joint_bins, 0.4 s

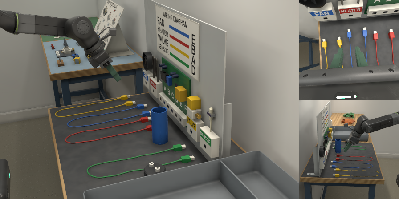R joints -15 19 86 -11 46 21, 607 52 1006, 51 0 -86, -1 -100 0, 29. Torso joints 320. Base. Camera 335 -1255 1470, 27 88 -39, 95 -31 -5

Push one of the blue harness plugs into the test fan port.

129 136 131 126 116 130 67 128 128 128 128
